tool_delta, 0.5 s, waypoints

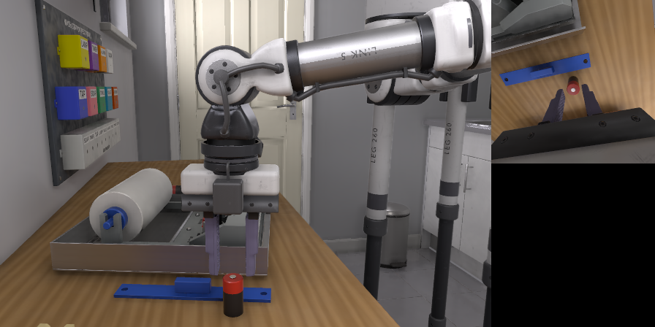R -18 213 464, 0 100 1, 100 0 -7, 33. Base. Camera 278, 0 19 98, 100 1 0

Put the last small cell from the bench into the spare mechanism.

R500500520500500500501 B500500500
